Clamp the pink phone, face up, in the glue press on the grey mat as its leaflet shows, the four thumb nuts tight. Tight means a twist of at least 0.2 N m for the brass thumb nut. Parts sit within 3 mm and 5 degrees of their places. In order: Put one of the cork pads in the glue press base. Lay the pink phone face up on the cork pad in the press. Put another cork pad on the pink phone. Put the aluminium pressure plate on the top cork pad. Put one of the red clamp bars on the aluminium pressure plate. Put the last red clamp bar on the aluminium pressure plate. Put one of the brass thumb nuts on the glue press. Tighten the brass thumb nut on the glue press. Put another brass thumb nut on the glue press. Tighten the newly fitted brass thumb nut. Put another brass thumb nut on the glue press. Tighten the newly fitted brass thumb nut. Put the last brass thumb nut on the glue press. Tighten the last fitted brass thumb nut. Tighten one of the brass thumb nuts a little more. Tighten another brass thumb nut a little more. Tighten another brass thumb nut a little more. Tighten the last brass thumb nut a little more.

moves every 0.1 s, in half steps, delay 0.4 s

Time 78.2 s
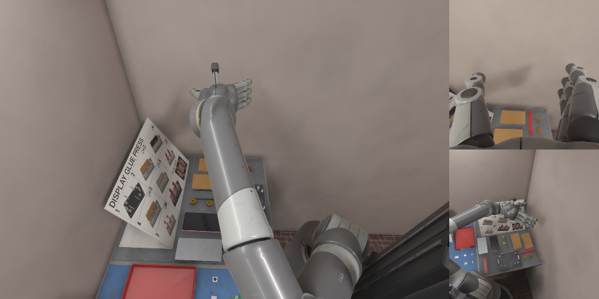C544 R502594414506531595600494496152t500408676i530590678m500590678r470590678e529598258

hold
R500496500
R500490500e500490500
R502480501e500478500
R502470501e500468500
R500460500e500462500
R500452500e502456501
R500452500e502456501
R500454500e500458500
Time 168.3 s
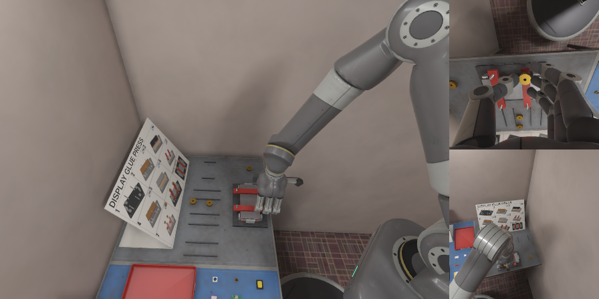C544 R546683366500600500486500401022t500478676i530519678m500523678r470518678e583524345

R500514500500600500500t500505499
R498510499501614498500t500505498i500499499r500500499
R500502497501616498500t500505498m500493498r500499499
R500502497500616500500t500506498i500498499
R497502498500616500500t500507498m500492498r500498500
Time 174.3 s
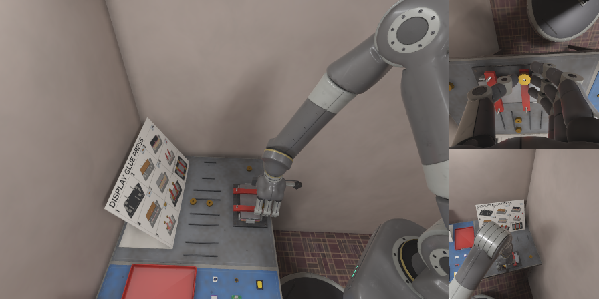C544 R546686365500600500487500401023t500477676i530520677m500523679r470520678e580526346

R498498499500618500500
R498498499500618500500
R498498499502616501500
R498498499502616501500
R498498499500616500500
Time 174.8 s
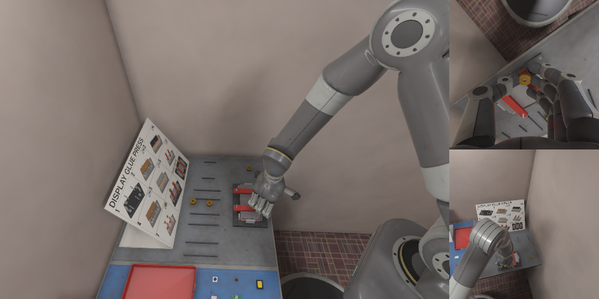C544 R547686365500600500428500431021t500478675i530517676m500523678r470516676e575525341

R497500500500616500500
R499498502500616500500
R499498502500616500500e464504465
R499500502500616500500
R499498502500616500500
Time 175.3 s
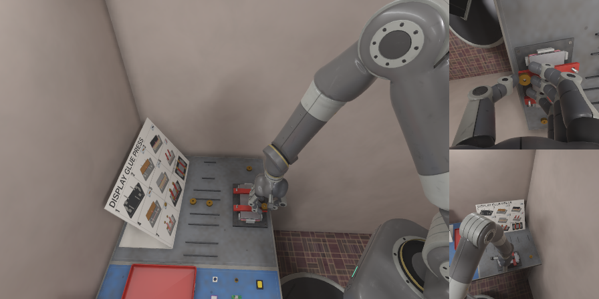C544 R547686365500600500406500535021t500478675i530517676m500523678r470516676e567525335

R499498502502616501500
R499498502501616498500
R502498501501616498500
R502500501501614498500
R502500501500614500500
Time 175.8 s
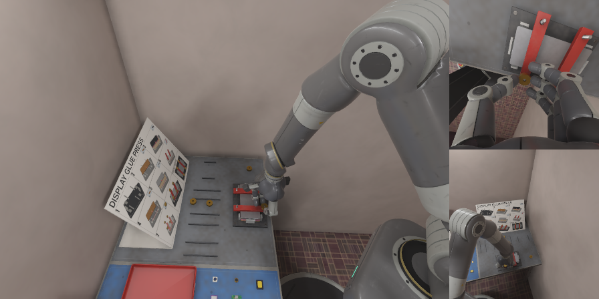C544 R546686365500600499491501600022t500478675i530517676m500523678r470516676e558527326

R502498501500616500500
R502498501501616498500
R503500500501616498500
R503498500500616500500
R503498500500612500500t500508498
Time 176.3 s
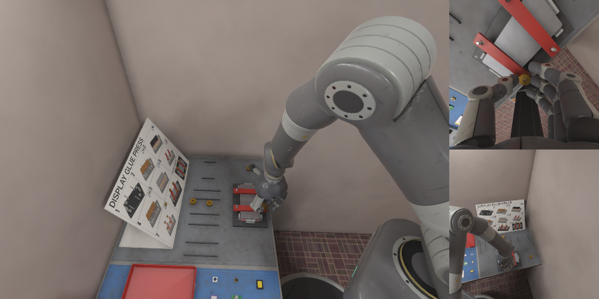C544 R546686365500600500586500551022t500478675i530517676m500523678r470516676e547531315

R503500500501610498500t500505498m500494498
R503500500501608498500t500501500m500499500
R501498498500590500500t500499500i500501500m500501500r500501500
R501498498500514500500t500498500i500503500m500502500r500503500
R503500500500434500500t500497499i500504500m500504499r500504500
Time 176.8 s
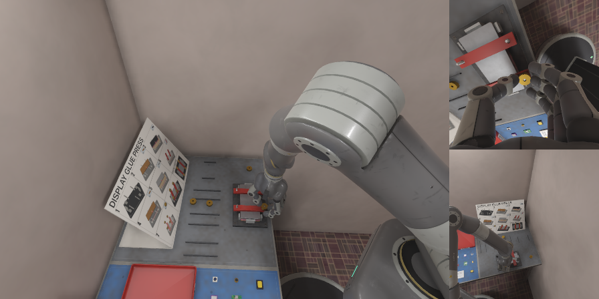C544 R546686365500600500584500446022t500478675i530517676m500523678r470516676e536540304

R503500500500398500500t500497499i500504500r500504500
R500500500500390500500m500502500
R498500499500388500500t500498500
R500500500500388500500i500503501r500503501
R502498501500388500500t500499501i500504501m500499500r500504501
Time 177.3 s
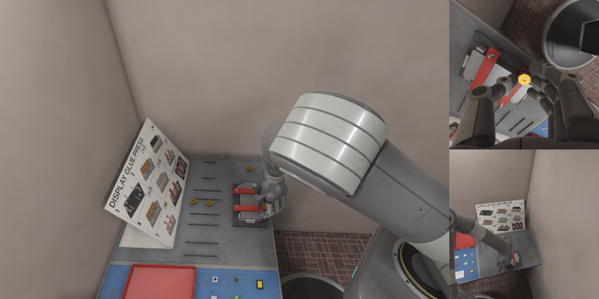C544 R546685365500600500560500420026t500475676i530519676m500525679r470518676e533543300

R500498500498386499500
R501500498498386499500i500503501r500503501
R500500500500384500500
R500498500500384500500
R500498500500384500500r500501500
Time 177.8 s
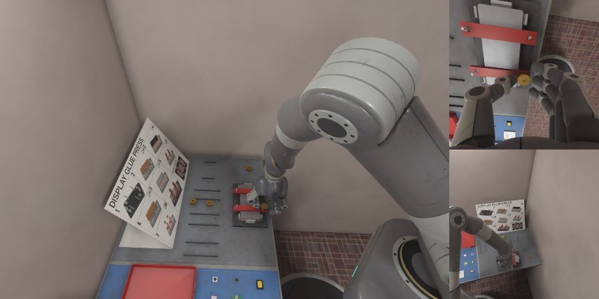C544 R546685365500600500599500515031t500473675i530523677m500527678r470523677e543534311

R500500500499384502500
R500500500499384502500
R502500501500386500500
R500500500500386500500e526494525
R500500500498384499500
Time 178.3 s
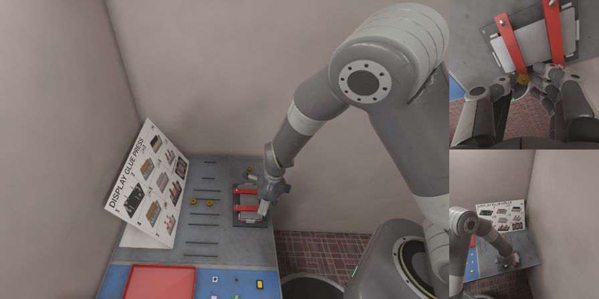C544 R546685365500600501529499596031t500472676i530526678m500527678r470525678e554528322

R500500500498384499500
R500500500500386500500
R500500500500386500500
R500500500500384500500
R500498500500384500500
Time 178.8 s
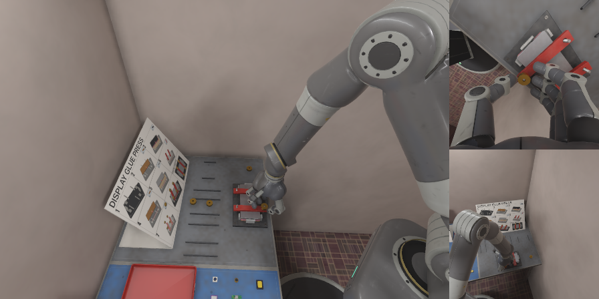C544 R546685365500600500427500568031t500472676i530526678m500527678r470526678e563525331

R502498501500386500500
R500500500500386500500t500501500m500498500
R500502500500386500500t500505500i500495500m500494500r500495500
R500500500500386500500
R501500498498416499500t500505500m500494500
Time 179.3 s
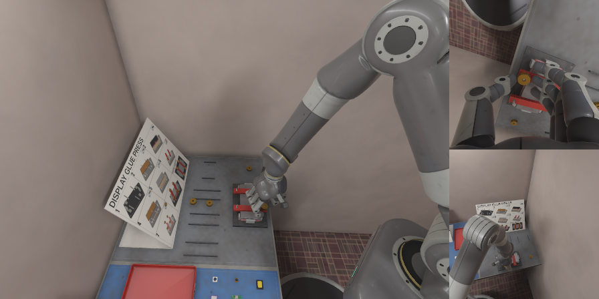C544 R546685365500600500407500463031t500472676i530526678m500527678r470526678e572525338

R501500498500464500500t500501500i500495500m500499499r500495500
R500500500500492500500t500503499i500499500m500497499r500499500
Rt500507497i500499499m500495498r500499499
Rt500510496i500498499m500493498r500498499
R500500500500532500500
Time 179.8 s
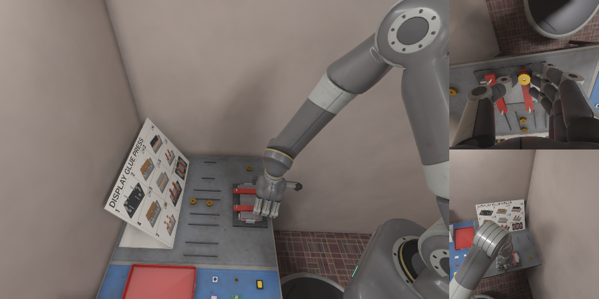C544 R546685365500600500483500401024t500475676i530521678m500523679r470522678e580525345

R500500500500580500500t500509497i500498499m500492498r500498499
R498500499500610500500e468496473
R498500499500616500500
R498498499500616500500
R498500499500616500500
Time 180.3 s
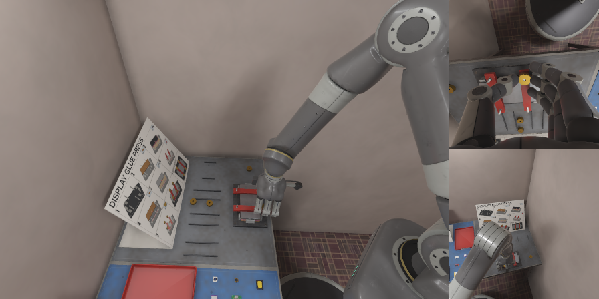C544 R547685365500600500477500403022t500477675i530518677m500523678r470519677e580525345

R498500499500616500500
R498498499500616500500
R499500502500616500500
R499500502500616500500e463504466
R499500502501616498500
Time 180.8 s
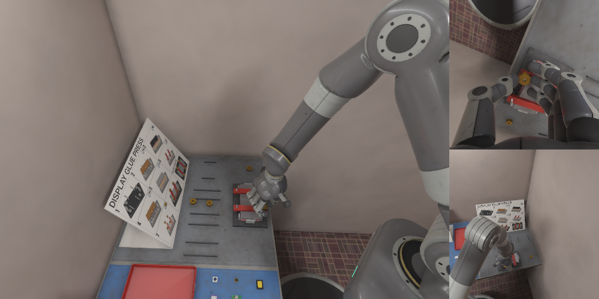C544 R547686365500600500403500476022t500478675i530517676m500523679r470517676e572525338

R499500502501614498500
R499500502500614500500
R502500501502616501500
R502500501501616498500
R502500501501616498500
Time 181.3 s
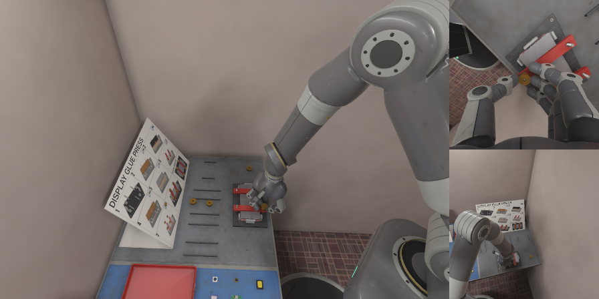C544 R546686365500600500436500577022t500478675i530517676m500523679r470517676e562526330

R502500501500616500500
R502500501500616500500
R502500501500616500500
R502500501501616498500m500492497
R503500500501614498500t500508498
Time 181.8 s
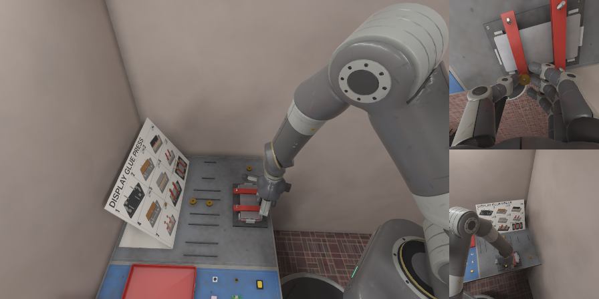C544 R546686365500600500541500591022t500478675i530517676m500523679r470517676e552529320

R503500500500612500500
R503500500500610500500
R503500500500610500500
R501500498500610500500t500505498m500495498
R501500498498608499500t500501500m500499500
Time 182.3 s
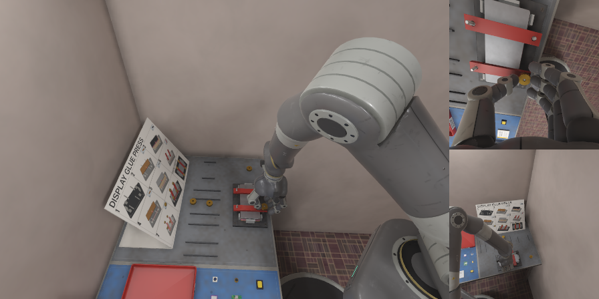C544 R546685365500600500600500502022t500478675i530517676m500523679r470517676e541535309

R501500498498578499500t500498500i500501500m500501500r500501500
R501500498501496498500t500497500i500503500m500503500r500503500
R503500500500424500500t500496500i500505500m500504500r500505500
R503500500500394500500i500504500m500503500r500504500
R500500500500388500500
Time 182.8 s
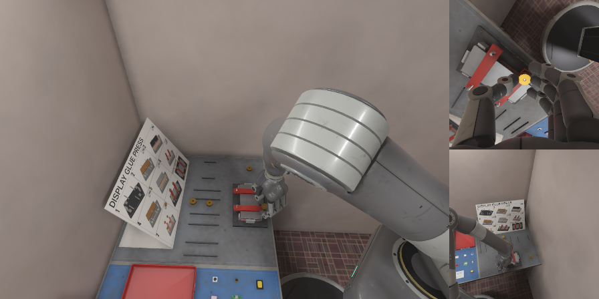C544 R546685365500600500551500414023t500477676i530517676m500523679r470517676e532545299

R498498499500388500500i500503501r500502501
R499498502500390500500i500503501m500499499r500503501
R502500501500388500500i500503501
R500500500500386500500t500499500i500503501r500503501
R498498499500384500500
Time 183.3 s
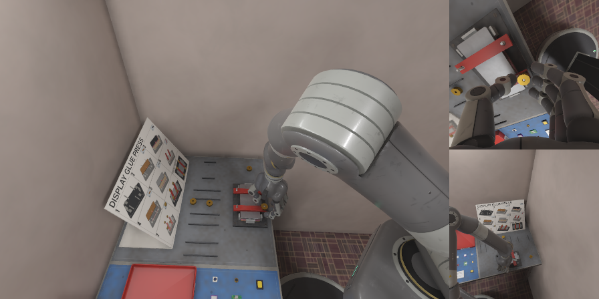C544 R547686365500600500590500456031t500473676i530522676m500527679r470522676e537539304

R500498500500384500500
R502500501498384499500
R500500500498386499500
R500500500499386502500
R500498500499384502500
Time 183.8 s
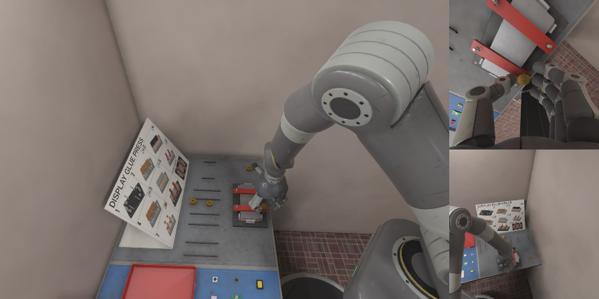C544 R546685365500600501580500560031t500472676i530525678m500526678r470525678e548531315

R503500500500384500500e530492530
R500500500500386500500
R498500499498386499500
R502500501500384500500
R502500501500384500500
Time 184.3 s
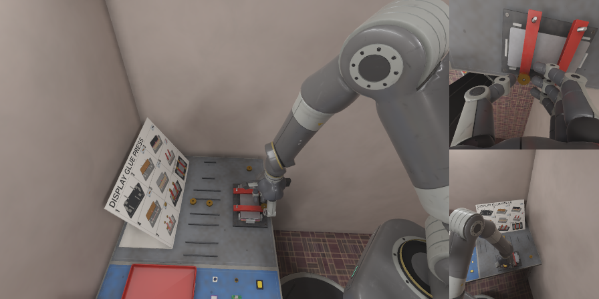C544 R546685365500600500480500598031t500472676i530526678m500526678r470526678e559526327

R500500500500386500500
R498500499500386500500
R500500500500386500500
R502498501500384500500
R500500500498384499500t500503500i500498500m500498500r500498500
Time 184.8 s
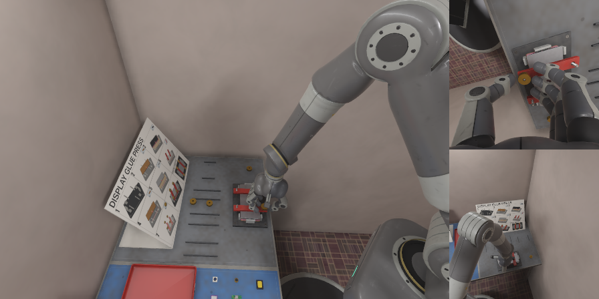C544 R547686365500600500403500525031t500472676i530526678m500526678r470526678e567525334

R500500500498386499500t500506500i500496500m500496500r500495500
R500500500500388500500i500495500m500496500e525504520
R500500500500424500500t500506500i500495500m500496500r500495500
R500500500500472500500t500501500i500495500m500501500r500496500
Rt500504499i500500499m500499500r500499500
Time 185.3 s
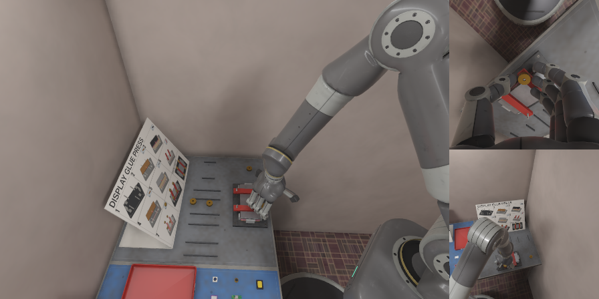C544 R546685365500600500436500423030t500472676i530526678m500526678r470526678e576525342

Rt500507497i500499499m500496499r500499499
R500500497500504500500t500510496i500499499m500494498r500498499
R500500497500542500500m500494498
R500500497500588500500t500509497i500497499m500493498r500497499
R500500497500612500500
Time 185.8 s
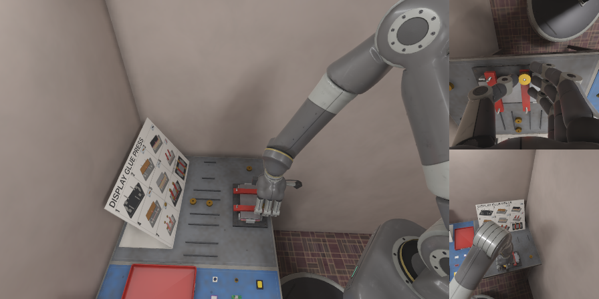C544 R546685365500600500487500401024t500477676i530519678m500524678r470519678e580525345

R500500497500618500500
R500500497500618500500
R497500498500618500500
R497500498500620500500
R498500499502618501500
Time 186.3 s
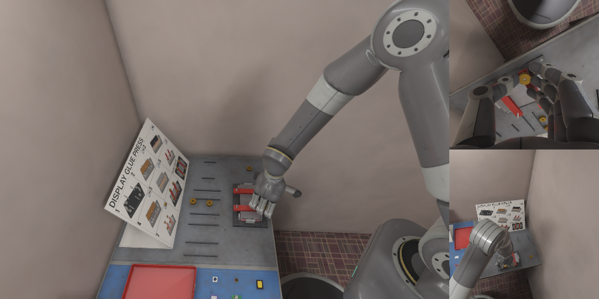C544 R547685365500600500437500423021t500478675i530517676m500523678r470517677e576525342

R498500499502618501500e464502468
R497498500500618500500
R497500500500618500500m500493498
R499500502500618500500
R499500502500618500500
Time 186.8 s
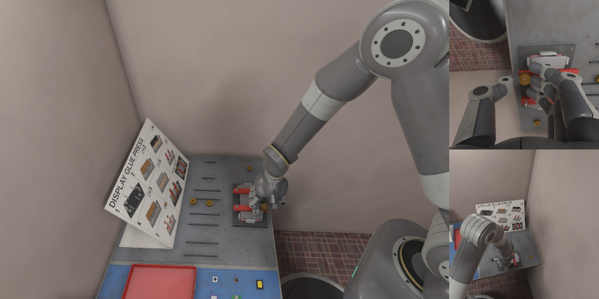C544 R547686365500600500403500523021t500478675i530517676m500523678r470516676e568525335

R499500502500618500500
R499500502501616498500
R500500503501616498500m500492498
R502500501502616501500
R502500501502614501500
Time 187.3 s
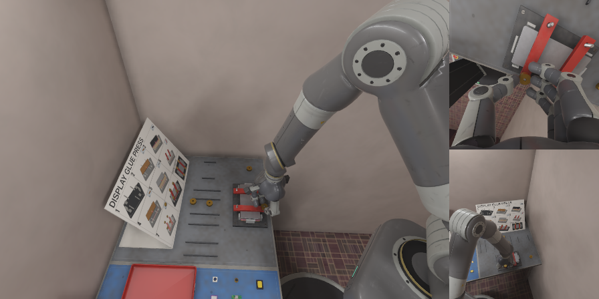C544 R546686365500600500480500598021t500479675i530517676m500523678r470516676e558526326

R502500501501614498500e454528452
R502500501501616498500
R503500500500614500500
R503500500500612500500
R503500500500610500500
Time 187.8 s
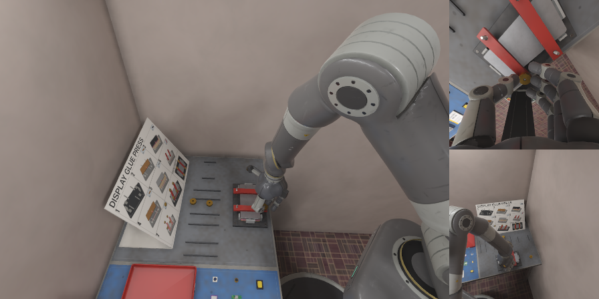C544 R546685365500600500580501560021t500479675i530517676m500523678r470516676e548531316

R502502497500610500500
R502502497498610499500t500504499m500496499
R502502497498608499500t500499500m500501500
R502502497500564500500t500498500i500502500m500502500r500502500
R502502497500478500500t500497500i500503500m500503500r500503500
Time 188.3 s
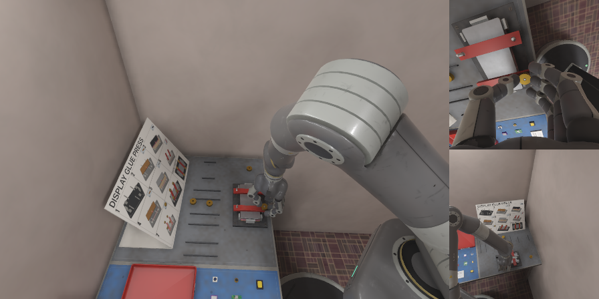C544 R546685365500600500590500457020t500479675i530517676m500523678r470516676e537539304

R503502500498416499500t500497500i500505500m500504500r500505500
R500500500498392499500t500497500m500502500
R498500499500388500500r500503500e528468532
R500498500500388500500t500498499r500502500
R500498500500390500500t500498500i500502501r500503501
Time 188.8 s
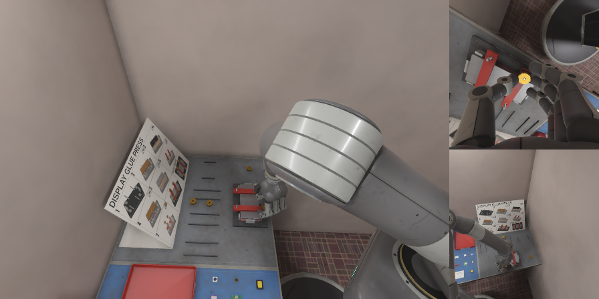C544 R546685365500600500551500414025t500476676i530518676m500524678r470517676e532545298

R500500500500388500500i500503501r500504501
R501500498500384500500i500503501
R500500500500384500500i500503501r500503501
R500498500500384500500
R500498500500384500500
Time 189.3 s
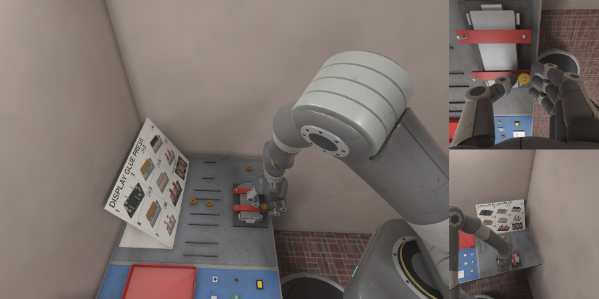C544 R546685365500600500600500501030t500473675i530522676m500527678r470522676e540536308

R500500500499386502500
R502500501497386500500
R502500501500384500500t500504500i500497500m500495499r500496500
R500500500500384500500t500505500i500496500m500494499
R500498500500386500500m500494500r500495500
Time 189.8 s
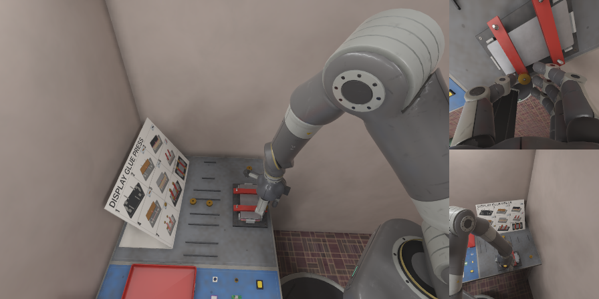C544 R546685365500600501542499591031t500472676i530525678m500527678r470526678e552529319

R500500500500386500500t500505500i500496500m500495500r500495500
R501500498500400500500t500499500i500496500m500501500
R500500500498484499500t500502499i500501500m500499499r500500499
R500500500498574499500t500505498i500500499m500496498r500500499
R498500499500612500500t500509497i500498499m500494498r500498499e464506468
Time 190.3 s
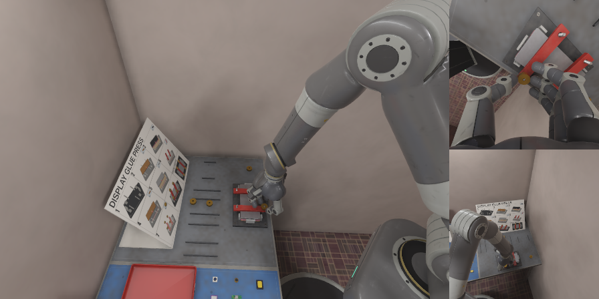C544 R546685365500600501437500577024t500476676i530522678m500523678r470522678e562525330

R500500500502618501500t500509497
R500500500500616500500
R500500500500616500500i500498500m500493499r500498500
R500500500500616500500m500492498
R502500501500616500500t500507498
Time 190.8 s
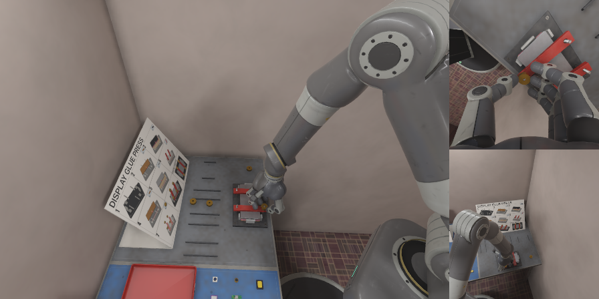C544 R546685365500600500443500582022t500477675i530520677m500522678r470519677e561525329

R502502501500616500500t500507498
R502502501501616498500i500499500r500499500e453526453
R502502501501616498500t500505499i500501500r500501500
R501502498501616498500t500504499m500494498
R503502500500614500500t500502500i500502501r500502501
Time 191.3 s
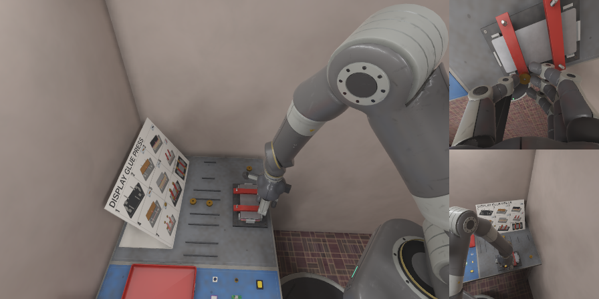C544 R546685365500600500549500587020t500479675i530517677m500523678r470516677e552529319

R503502500500610500500
R501502498500610500500
R501502498498610499500
R501502498498608499500
R501502498501606498500
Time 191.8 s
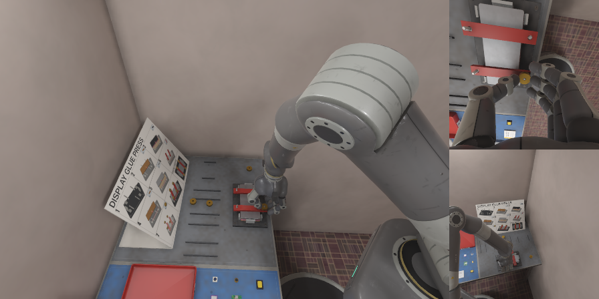C544 R546685365500600500600500493020t500479675i530518677m500522678r470517677e540536307

R501502498501576498500t500504499m500495499r500499500
R501502498498534499500
hold
hold
R498500499500496500500
